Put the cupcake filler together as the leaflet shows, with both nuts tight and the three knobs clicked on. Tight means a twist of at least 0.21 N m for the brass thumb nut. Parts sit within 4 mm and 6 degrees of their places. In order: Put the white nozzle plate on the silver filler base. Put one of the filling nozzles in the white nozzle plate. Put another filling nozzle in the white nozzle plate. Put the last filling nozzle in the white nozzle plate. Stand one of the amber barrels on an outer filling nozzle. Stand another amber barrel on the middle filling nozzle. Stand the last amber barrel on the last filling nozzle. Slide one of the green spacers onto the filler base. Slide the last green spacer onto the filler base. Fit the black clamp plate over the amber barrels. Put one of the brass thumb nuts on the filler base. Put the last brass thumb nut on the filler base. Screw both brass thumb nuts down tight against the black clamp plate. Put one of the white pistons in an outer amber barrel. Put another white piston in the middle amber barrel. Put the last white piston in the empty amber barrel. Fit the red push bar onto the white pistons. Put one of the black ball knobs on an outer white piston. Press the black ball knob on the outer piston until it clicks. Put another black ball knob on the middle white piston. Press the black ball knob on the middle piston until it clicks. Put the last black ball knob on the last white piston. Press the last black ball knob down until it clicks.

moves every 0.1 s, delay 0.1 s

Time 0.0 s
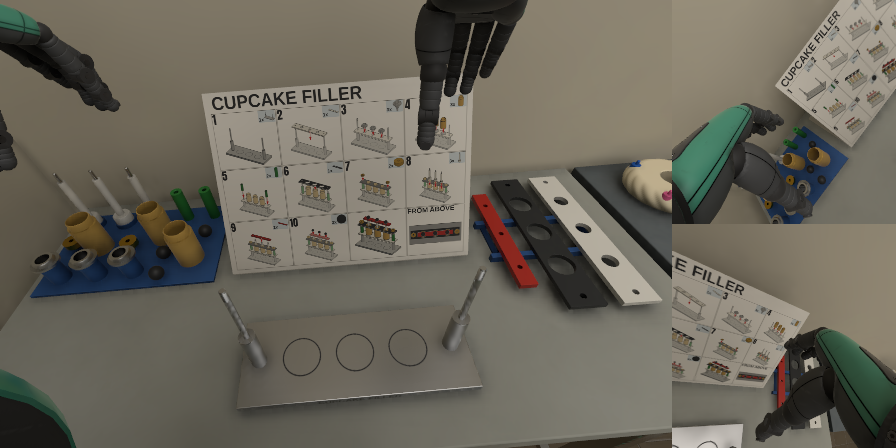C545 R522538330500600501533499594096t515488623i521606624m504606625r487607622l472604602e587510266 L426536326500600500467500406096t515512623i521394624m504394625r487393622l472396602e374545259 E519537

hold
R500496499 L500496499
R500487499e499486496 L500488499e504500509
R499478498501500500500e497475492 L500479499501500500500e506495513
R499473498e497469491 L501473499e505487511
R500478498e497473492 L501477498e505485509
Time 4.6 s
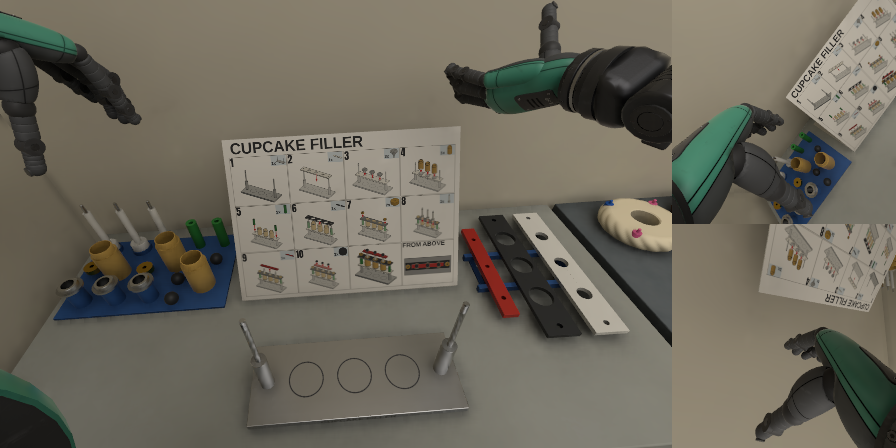C542 R558534370504473596432570522096t515488623i521606624m504606625r487607622l472604602e610550249 L428538332500600500467500406096t515512623i521394624m504394625r487393622l472396602e380555273 E519537

R567543469453524533500
R559535459457525533500
R550525452460524531500
R541517448463523528500
R533508447466521526500e509488481
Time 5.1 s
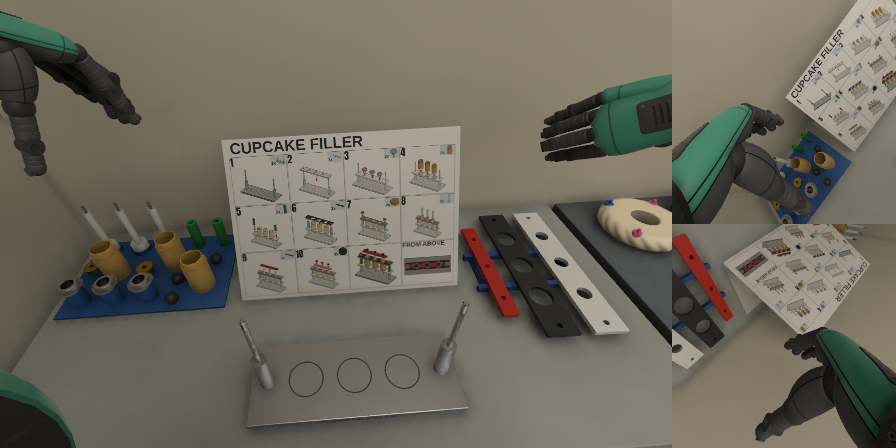C542 R591557349532559574406532515096t515488623i521606624m504606625r487607622l472604602e616546238 L428538332500600500467500406096t515512623i521394624m504394625r487393622l472396602e380555273 E519537

R526502448469519523500e508488481
R520496450472516520500
R515492454475514518500
R512490458479512516500
R510490463482510513500
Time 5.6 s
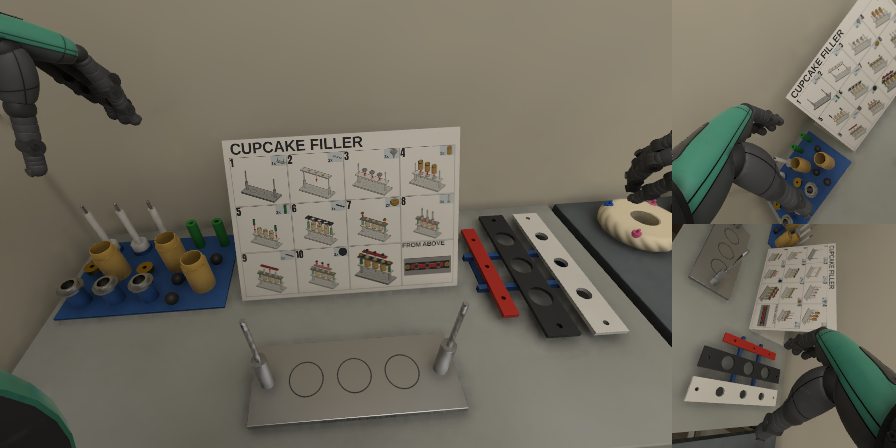C542 R601558321516595526406506534096t515488623i521606624m504606625r487607622l472604602e620541228 L428538332500600500467500406096t515512623i521394624m504394625r487393622l472396602e380555273 E519537

R507490469484507510500
R505490475487505508500
R504492482491504506500
R503494488494503504500
R501497493496502502500
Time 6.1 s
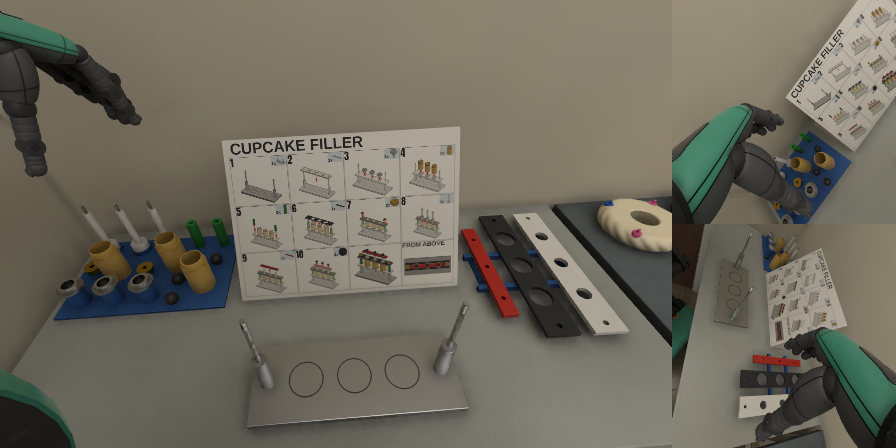C542 R604554306501600502410500543096t515488623i521606624m504606625r487607622l472604602e622539223 L428538332500600500467500406096t515512623i521394624m504394625r487393622l472396602e380555273 E519537

hold
hold
hold
B500496505
B499488516
L502499499 B499477532
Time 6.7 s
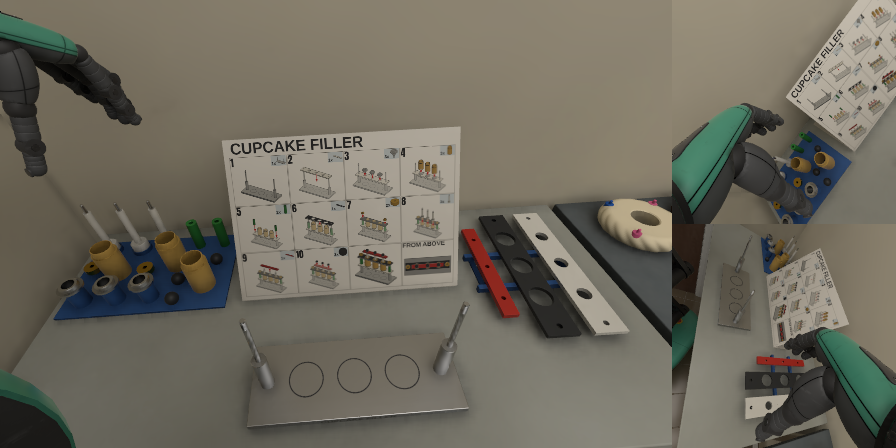C542 R604553305500600500410500544096t515488623i521606624m504606625r487607622l472604602e622539222 L428538332500600500467500406096t515512623i521394624m504394625r487393622l472396602e381555273 E519537

B499466546
B499457557
B499451566
B500448572
B500446574
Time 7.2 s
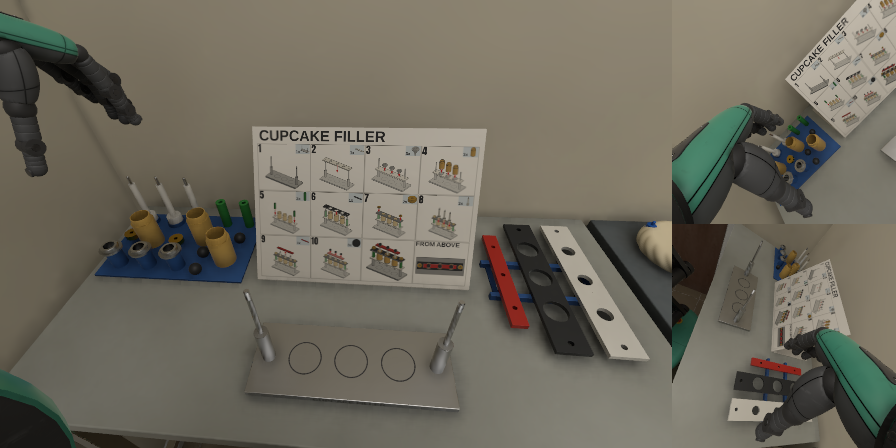C542 R604553305500600500410500544096t515488623i521606624m504606625r487607622l472604602e622539222 L428538332500600500467500406096t515512623i521394624m504394625r487393622l472396602e381555274 E519537

B500447572
B500451567
B500457559
B499465549
R498499502 B499475535
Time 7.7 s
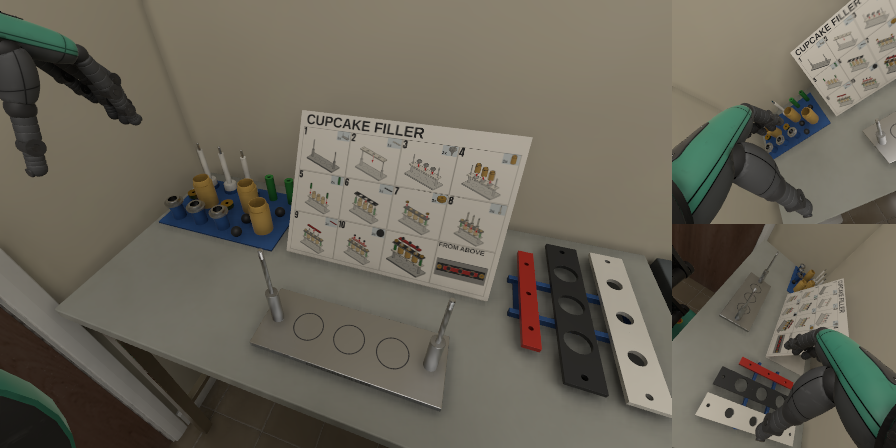C542 R604553305500600500410500544096t515488623i521606624m504606625r487607622l472604602e621539223 L428538332500600500467500406096t515512623i521394624m504394625r487393622l472396602e380555274 E519537

B499486520
hold
hold
hold
hold
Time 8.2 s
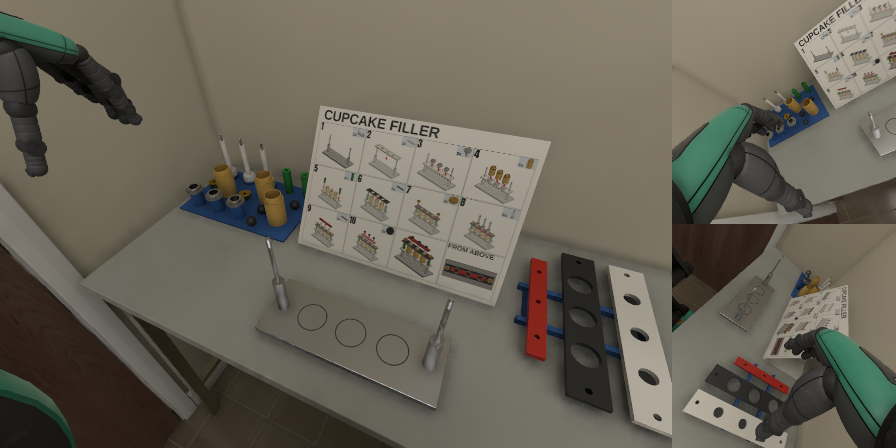C542 R604553305500600500410500544096t515488623i521606624m504606625r487607622l472604602e622539222 L428538332500600500467500406096t515512623i521394624m504394625r487393622l472396602e380555274 E519537

hold
E501501
E514506
E536516
E554524
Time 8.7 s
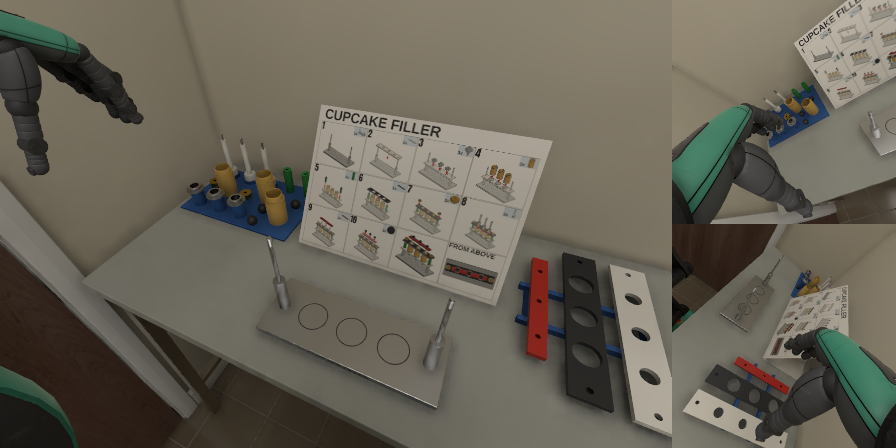C543 R605553304500600500411500545096t515488623i521606624m504606625r487607622l472604602e621539221 L430538333500600500466500406096t515512623i521394624m504394625r487393622l472396602e381555275 E520537

E554524
hold
hold
hold
hold
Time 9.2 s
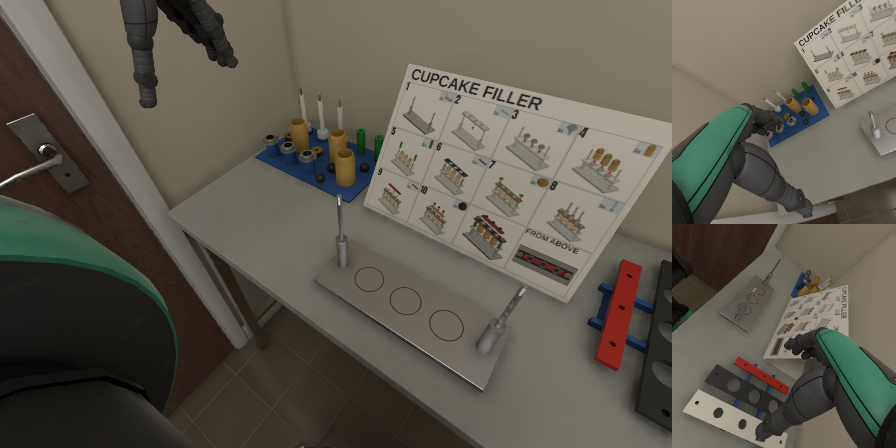C548 R619551280500600500423500564096t515488623i521606624m504606625r487607622l472604602e617537195 L454536347500600500446500416096t515512623i521394624m504394625r487393622l472396602e394553300 E532543

hold
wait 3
Ri501500500r500495501
Rm501500500r500472499l501485506
Ri502500500m502500500r501440477l505454502
Rr502442452l507437477
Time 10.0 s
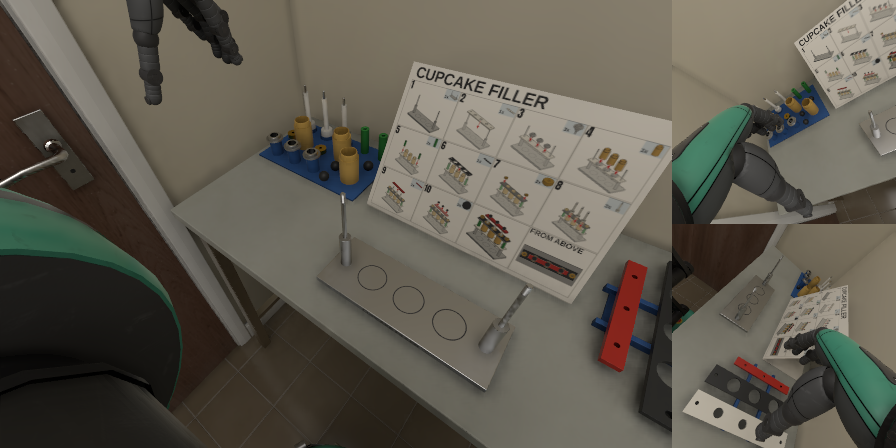C548 R619551279500600500423500564096t515488623i522606624m505606625r487587622l473595607e617537195 L455536347500600500445500416096t515512623i521394624m504394625r487393622l472396602e394553301 E533543

Rr505468448l506454454
Rr502493472l504483460
Rl501499481
Rr500500498l500501494
Rr500500496l500500496
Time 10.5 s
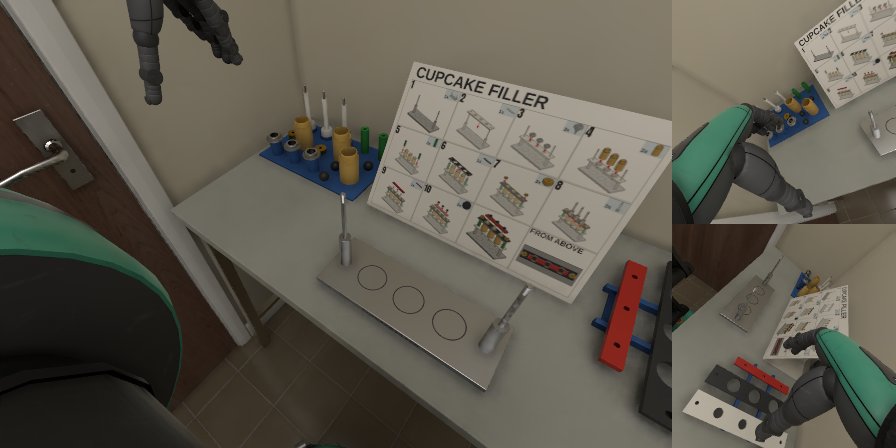C548 R619551279500600500423500564096t515488623i523606624m506606625r490540570l479538563e617537195 L455536347500600500445500416096t515512623i521394624m504394625r487393622l472396602e394553301 E533543

Li501500500r500505501
Lm501500500r500528499l501515506
Li502500500m502500500r501560477l505546502
Lr502558452l507563477
Lr505532448l506546454
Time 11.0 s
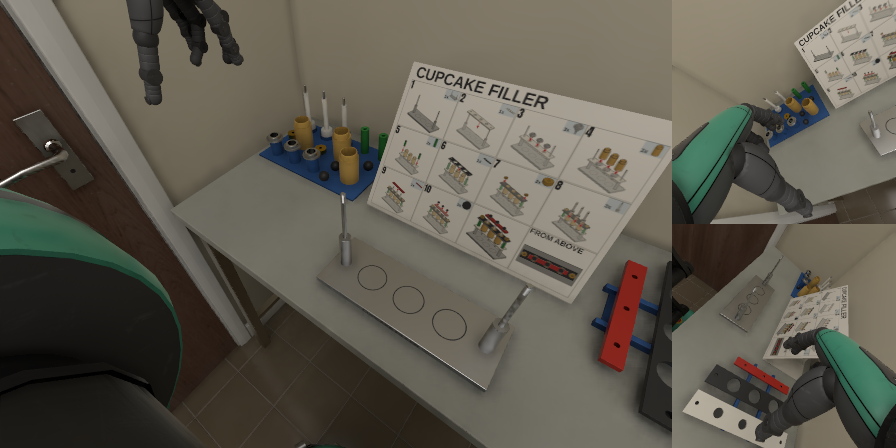C548 R619551279500600500423500564096t515488623i523606624m506606625r490540566l478539560e617537195 L455536347500600500445500416096t515512623i523395624m505394625r486442610l473430608e394553301 E533543

Lr503507469l504517460
Lr500501492l501501481
Lr500500498l500499494
Rt500504501i500493501m500496500 L500500501t500496501i500507501m500504500r499500498l500500496
R502500501t500510501i500487501m500490500 L501500503t500490501i500513501m500510500
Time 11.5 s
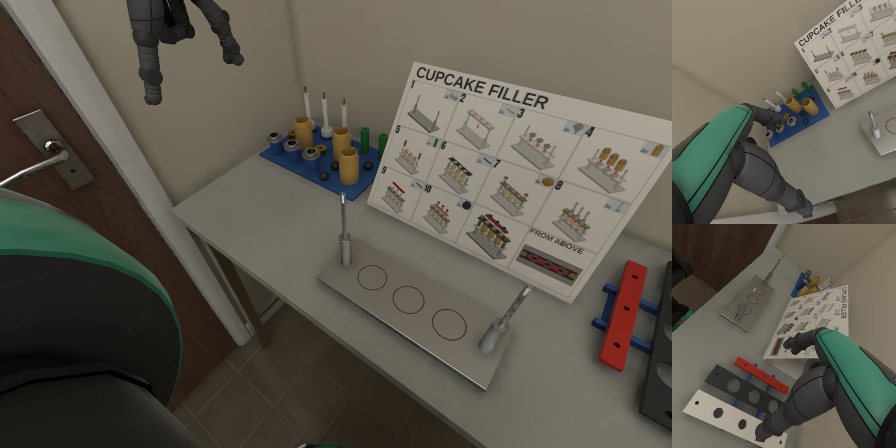C548 R619551279500600500423500564096t515488623i523605624m506606625r490540566l478539560e617537195 L455536347500600500445500416096t515512623i523395624m506394625r490460568l479461562e394553301 E533543

R504508502t500511501i501486501m500488500 L503506507t500489501i501514501m500512500
R508524504t500512500i501488500m500488500 L507521513t500488500i501511500m500512500
R511539506t500511500i500496500m500489500 L510536518t500488500i500511500m500512500
R513548507t500506500i500496500m500495500 L511545521t500487500i500511500m500512500
R514551507t500502500i500501500m501500500 L511548522t500487500i500511500m500512500
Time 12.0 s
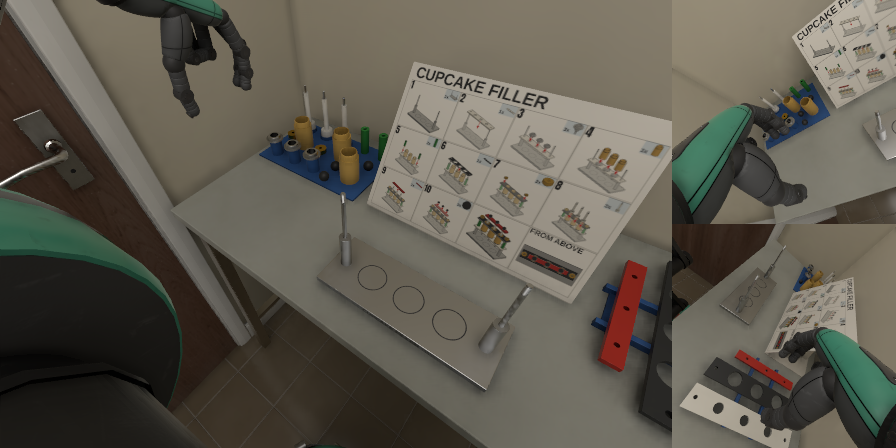C548 R623563281500600500423500564068t515505624i524588626m506589625r490540566l478539560e617540195 L458547353500600499445499416065t515494624i524416626m506412625r490460566l478461560e395557300 E533543

R514551506t500507500i500496500m500498500r500500499l501501499 L511548522t500488500i500506500m500512500
R514551506t500501500i500499500m500499500r499500500l501500500 L511546522i500505500m500505500
R513551507t500505500i500498500m500497500e498512507 L511543521t500498500i500504500m500505500
R513552507t500498500i500501500e498512510 L509538517501500499500t500502500i500501500m501500500e500505495
R514551507 L505527511t500495499i500504499m500504499r500500499l501499499
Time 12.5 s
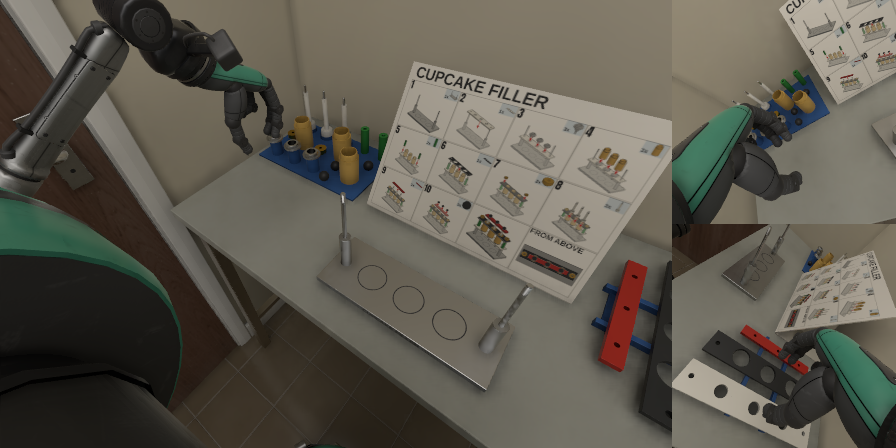C548 R630590285500600499423500564061t515510624i524585626m506587625r490540566l479539560e616547197 L464571365499600499445499416041t515481624i524426626m506425625r490460566l478461560e396564296 E533543

R513550506 L502516504t500499500i500501500m500501500l501500500
R513546506r501500500 L501506501t500497500i500502500m500502500
R510540505 Lt500501500i500499500m500500501
R506528503
R503516501
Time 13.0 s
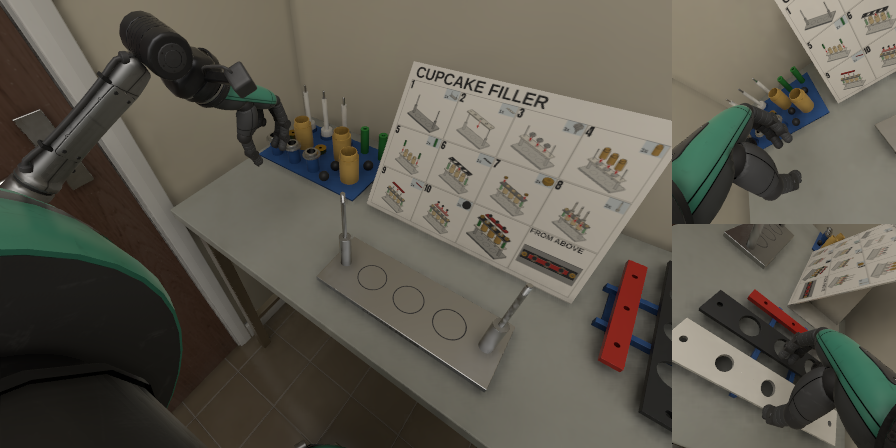C548 R636615288499600499423500564063t515508624i524586626m506586625r490540566l479539560e613556206 L465577367500600500446500416037t515480624i524428625m506427626r490460566l479461560e396566294 E533543

R501506501
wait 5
R500499500
hold
hold
R500507500
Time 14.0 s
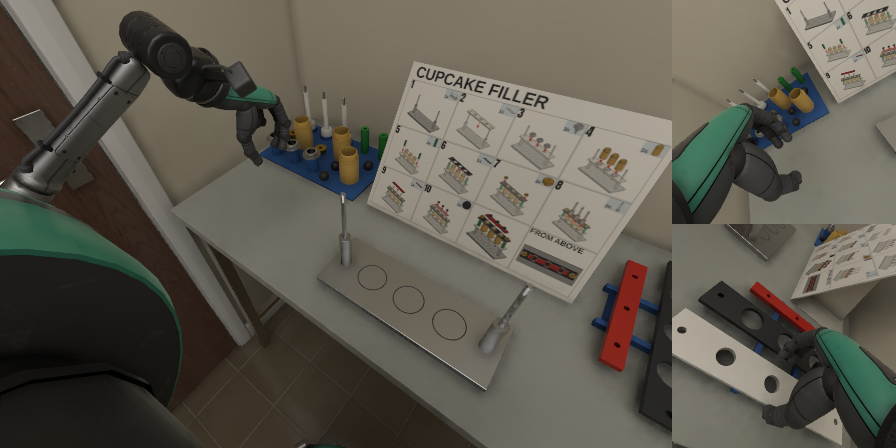C548 R637617288500600500423500564063t515508624i524586626m506586625r491540566l479539560e613557208 L465577367500600500446500416038t515480624i524427625m506427626r490460566l479461560e396566294 E533543

R500515500
R500517500
R500512500
R500505500
hold
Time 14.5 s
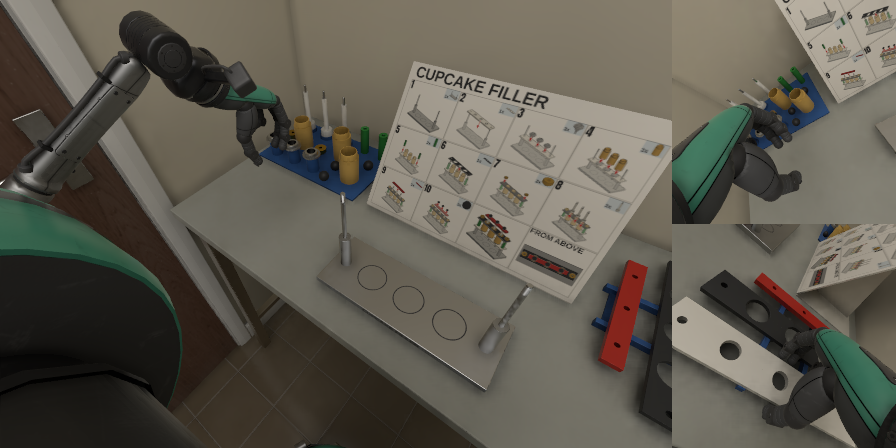C548 R637623288500600500423500564063t515508624i524586626m506586625r491540566l479539560e611559209 L465577367500600500446500416038t515480624i524427625m506427626r490460566l479461560e396566294 E533543

R500500500
hold
Rt500503500i500498500m500497500
Rt500505500i500492500m500495500
Rt500505500i500490500m500495500
Rt500505500i500496500m500495500
Rt500499500i500502500m500495500
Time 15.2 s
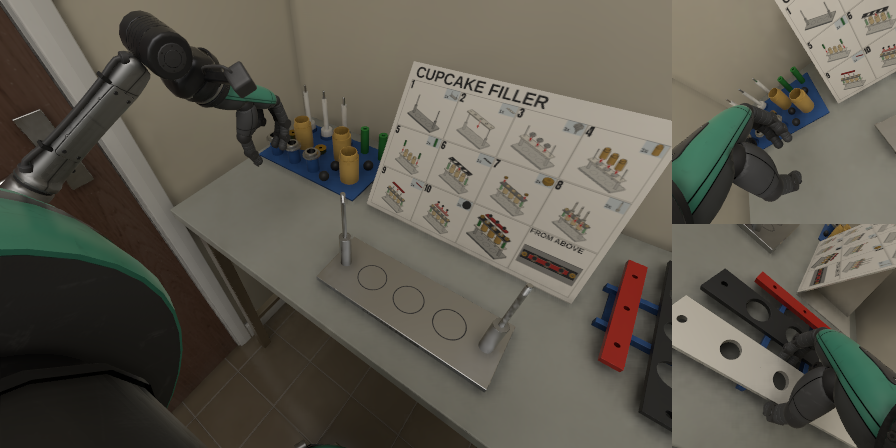C548 R637624288500600500423500564054t515511624i524580626m506582625r491540566l479539560e611560209 L465577367500600500446500416038t515480624i524427625m506427626r490460566l479461560e396566294 E533543

Rt500507499i499496499m500497499r500500499l500501499
Rt501516498i499491499m500494498r500500497l500500498
Rt501524497i499488499m500491498l501500497
R500498500t501522497r500500497l501500497
R500492500t501523496i499488498m500489498r500500497
R500483500i499487498l500500498
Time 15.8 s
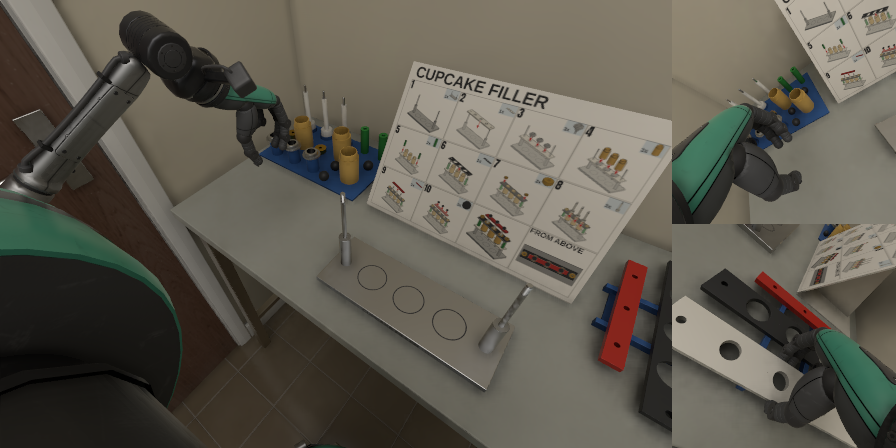C548 R637623288500600500423500564051t515514624i524579626m506580625r491540563l479539557e611559209 L465577367500600500446500416038t515480624i524427625m506427626r490460566l479461560e396566294 E533543

R500468500r499500497l500500498e506486492
R500454500e507481490
R499445500t502522496r500500497l500501498e507480492
R498442500e505481494
R494443501e505482496
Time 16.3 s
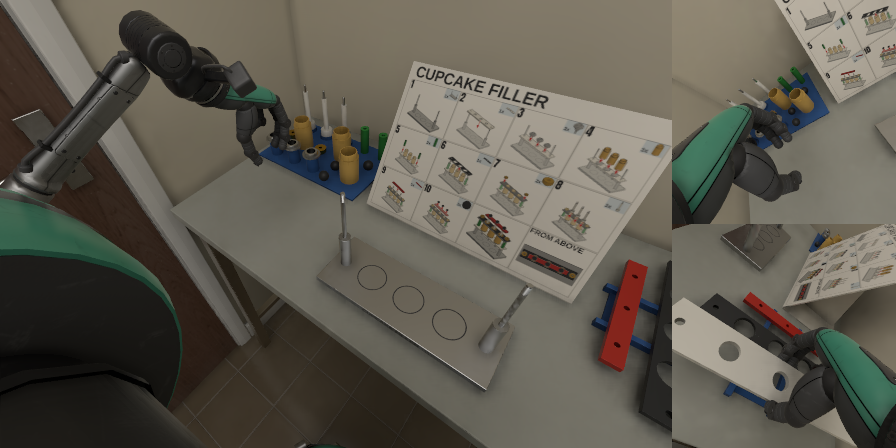C548 R637605288500600500423500564050t515514624i524579625m507579625r490539559l479539554e614553206 L465577367500600500446500416038t515480624i524427625m506427626r490460566l479461560e396566294 E533543

R489446503r500501498l500501498
R481456506500503500500
R475467508500506500500
R471479507500512501500r499502499l500501499
R469486508500517501500
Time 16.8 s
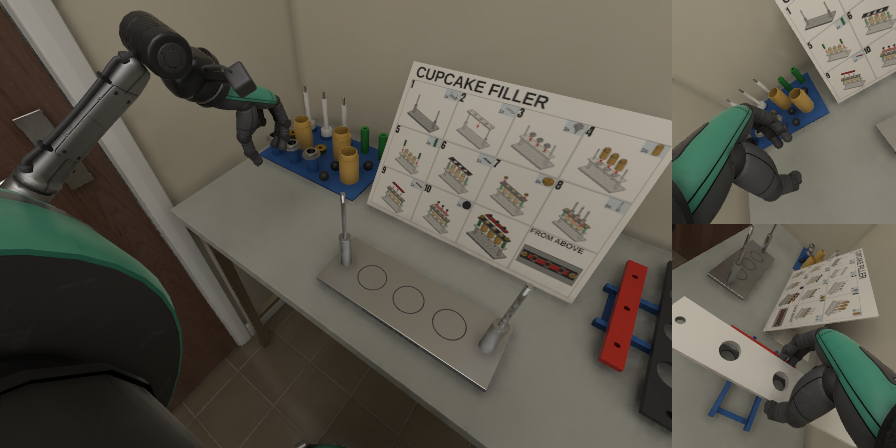C548 R629581291501600500426501567050t515513624i524579625m507579625r491540557l478541551e616546202 L465577367500600500446500416038t515480624i524427625m506427626r490460566l479461560e396566294 E533543

R464492509500519500500
R458495512500519500500
R453496513500520500500e500496490
R450496514500520501500e501494496
R449496513501520501500e500498503
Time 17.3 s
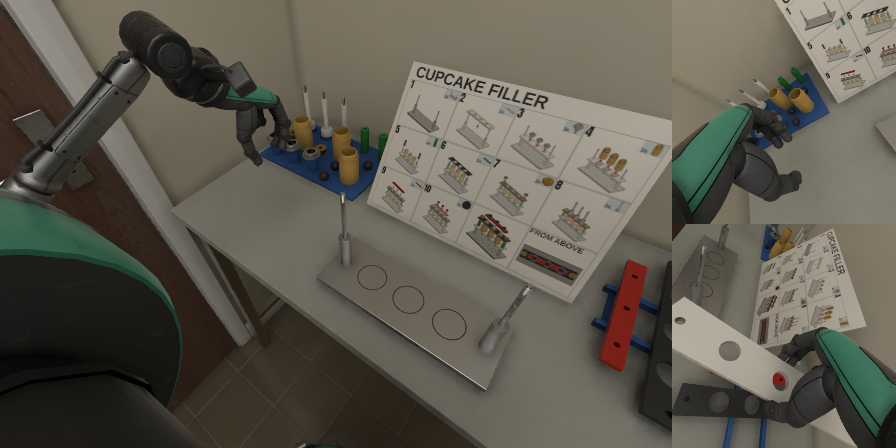C548 R609577296501600499452501588050t515513624i524579625m507579625r490542556l478542551e616544195 L465577367500600500446500416038t515480624i524427625m506427626r490460566l479461560e396566294 E533543

R449497513500520500500e500502511
R449496514500520500500e500501519
R449498514500520501500
R450497514500520501500
R450496514500520500500
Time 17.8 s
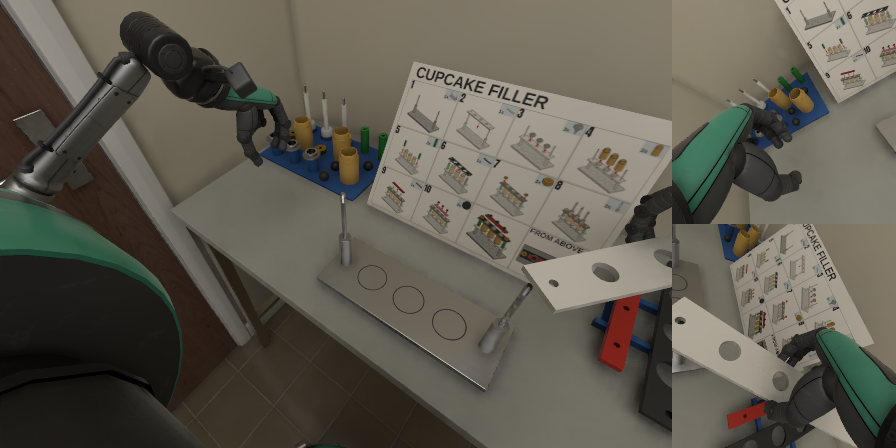C548 R583575304500600500486500599050t515513624i524579625m507579625r490542556l478542551e616544203 L465577367500600500446500416038t515480624i524427625m506427626r490460566l479461560e396566294 E533543

R449496514500520500500
R449496514500520500500
R449496514500520500500
R450497514500520500500e473496557
R450497514500520500500e466495557
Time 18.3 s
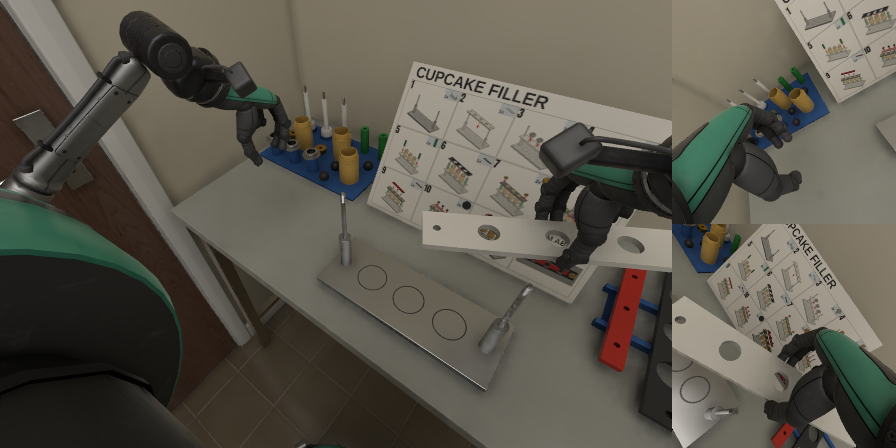C548 R556574311500600500522500597050t515513624i524579625m507579625r490542556l478542551e609546228 L465577367500600500446500416038t515480624i524427625m506427626r490460566l479461560e396566294 E533543

R450496514500520500500e460494555
R451496513500519500500e457487550
R454497512500518500500e459475542
R464502509500515500500t503523496m499489497r500501500e466474530
R476507507501510500500e475481519
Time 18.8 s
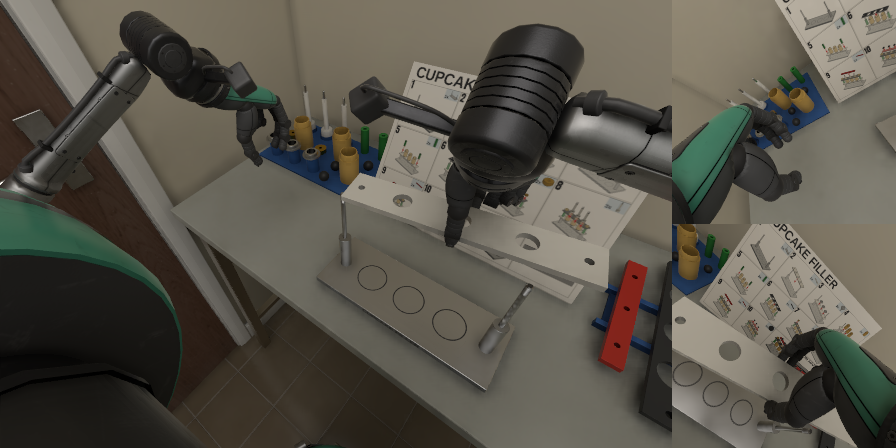C548 R530572319500600500555500584050t515513624i524579625m507579625r490542556l478542551e590540255 L465577367500600500446500416038t515480624i524427625m506427626r490460566l479461560e396566294 E533543

R487511504501505500500e487486509
R495513501e496489503
R499509500e500493500
hold
hold
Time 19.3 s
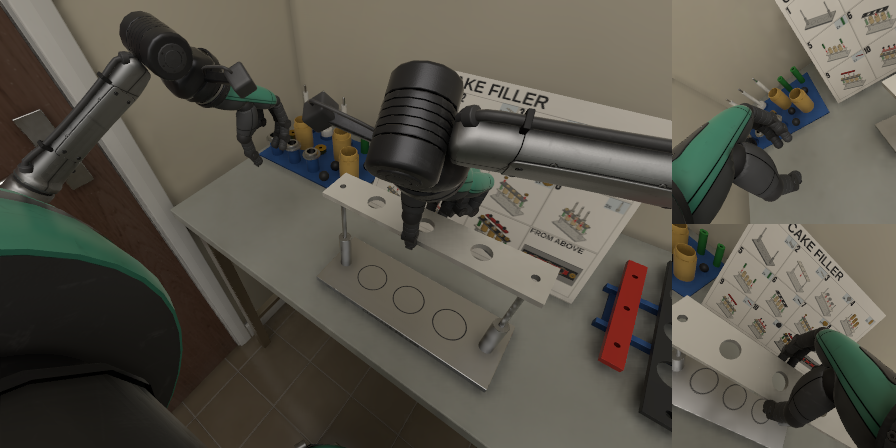C548 R523578321500600500563500578050t517513624i524579625m506579625r490543556l478542551e583533261 L465577367500600500446500416038t515480624i524427625m506427626r490460566l479461560e396566294 E533543

hold
R500500499500499502500t500523496m500490498
R500502499501499503500
R500503499501499502500
R501503499
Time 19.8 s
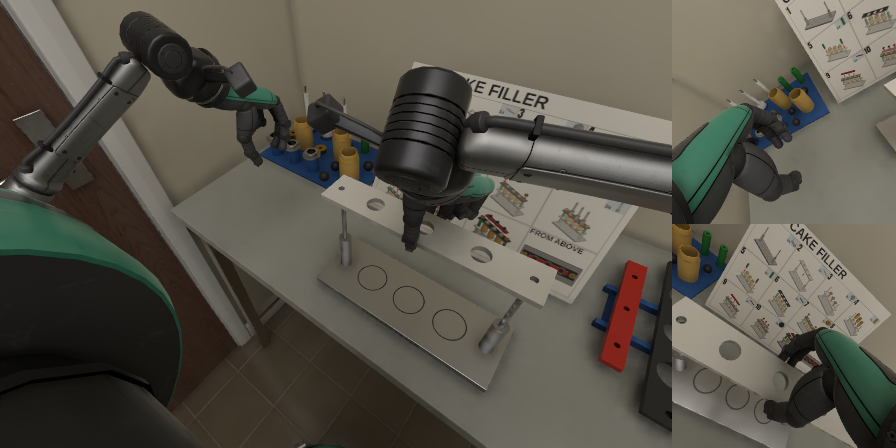C548 R523579321498600501562501579050t515513624i524579625m506579625r490543556l478542551e584533260 L465577367500600500446500416038t515480624i524427625m506427626r490460566l479461560e396566294 E533543

R501504500
R500505500
hold
hold
hold
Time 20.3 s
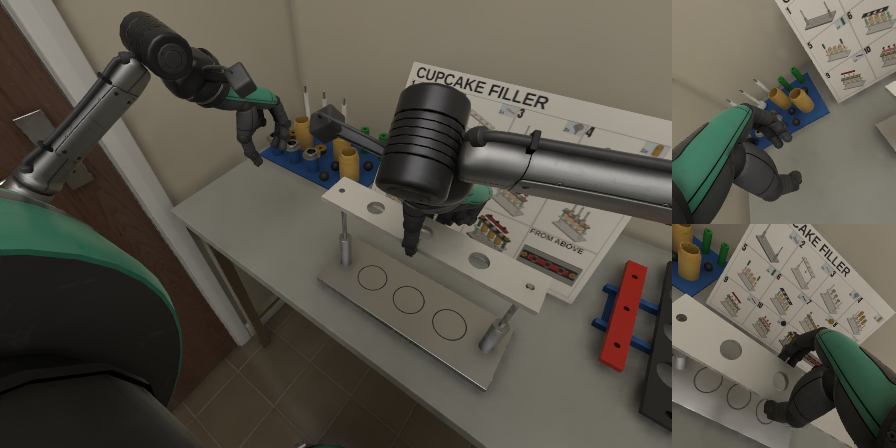C548 R523581321498600501562501579050t515513624i524579625m506579625r490543556l478542551e585535260 L465577367500600500446500416038t515480624i524427625m506427626r490460566l479461560e396566294 E533543

R500500500
R500500501499500499500
R500500501499501498500
R500500501
hold
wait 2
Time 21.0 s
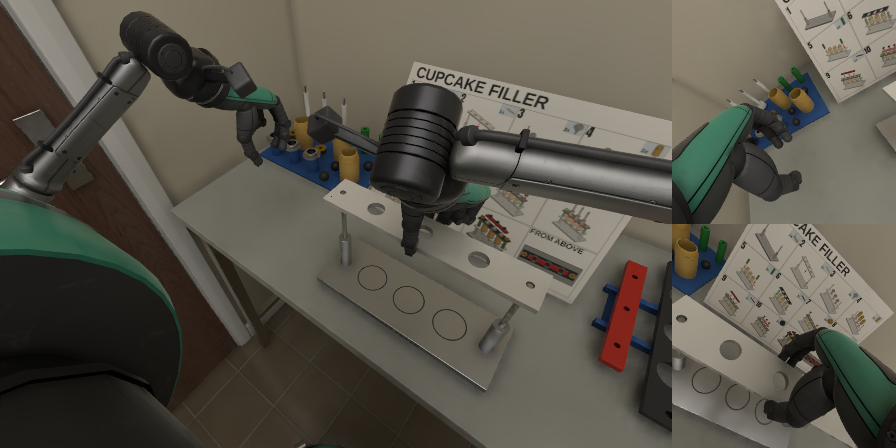C548 R523581321499600500562500578050t515513624i524579625m506579625r490543556l478542551e583535260 L465577367500600500446500416038t515480624i524427625m506427626r490460566l479461560e396566294 E533543

R500502499
R499506498
R500514499
R500520499
R500524499
R500524500
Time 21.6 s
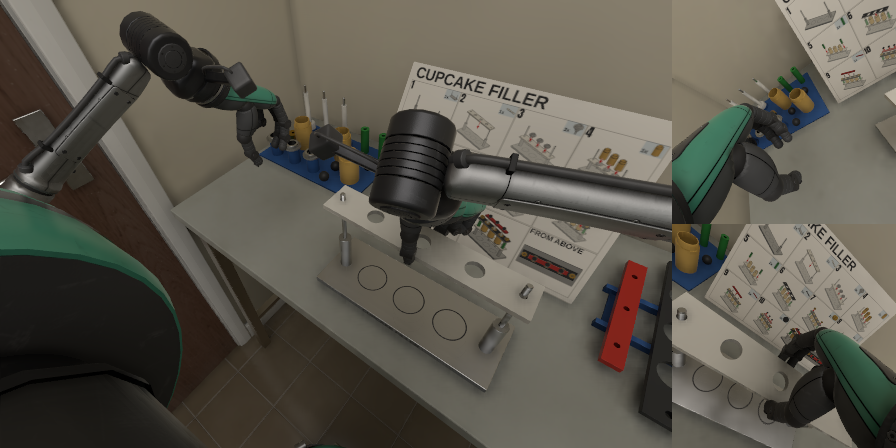C548 R523587321499600500562500578050t515513624i524579625m506579625r490543556l478542551e583537260 L465577367500600500446500416038t515480624i524427625m506427626r490460566l479461560e396566294 E533543

R500526499e498508500
R499524500
R500524499
R500523499
R500515499
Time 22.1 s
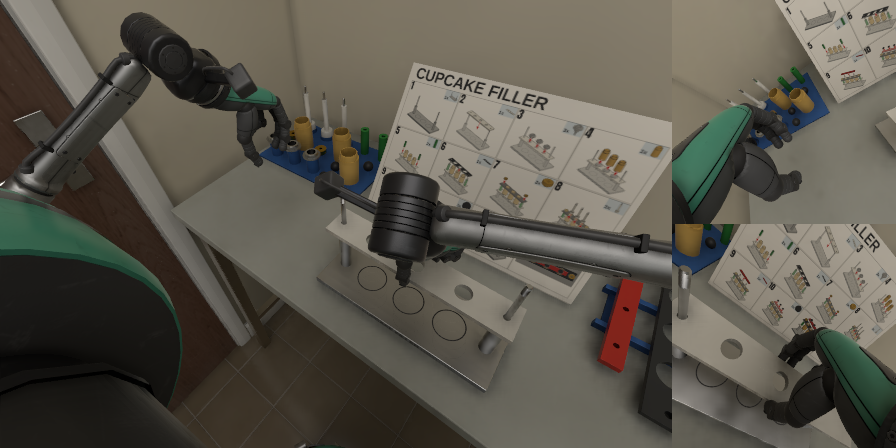C548 R523601321499600500562500578050t515513624i524579625m506579625r490543556l478542551e583543260 L465578367500600500446500416038t515480624i524427625m506427626r490460566l479461560e396566294 E533543

R500507500
R500502500
hold
hold
Rt500517498i500491499m499492498
Rt500506500i500497500m500497500
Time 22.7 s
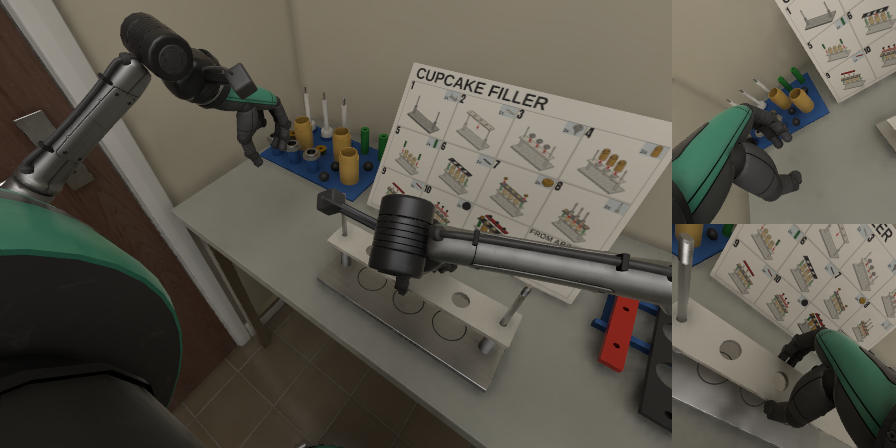C548 R523605321499600500562500578051t515513624i524579625m506579625r490543556l478542551e582545260 L465578367500600500446500416038t515480624i524427625m506427626r490460566l479461560e396566294 E533543

Rt500499500i500501500m500501500
R500500499t500499500i500501500
Rt500499500i500502500m500502500
Rt500498500i500502500m500502500
Rt500495500i500505500m500505500r500499501l500499501
Rt500496500r500498504
Rt500498500r500499504l500499504
Rr500499507l501499503
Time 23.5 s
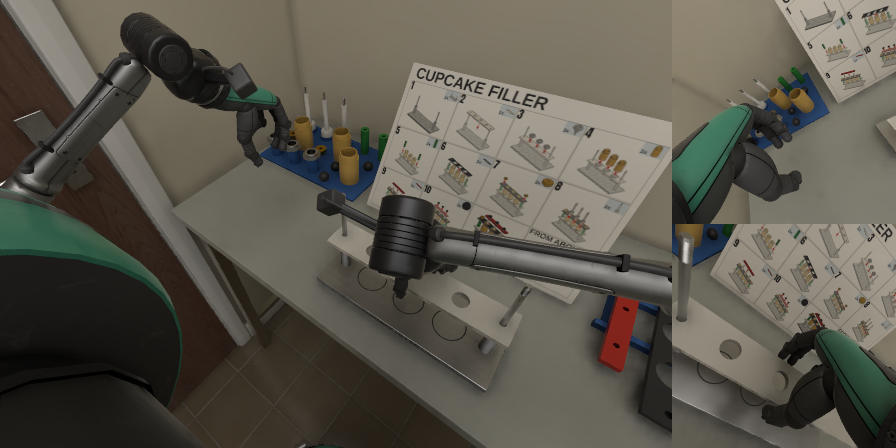C548 R523605321499600500562500578063t516507625i524585626m506585626r490541558l478541552e582545260 L465578367500600500446500416038t515480624i524427625m506427626r490460566l479461560e396566294 E533543

R500498500l501499506
R500492500r500499505
R500484500r500500502l500499504
R501470500r500500501l500500502e503484501
R503458498
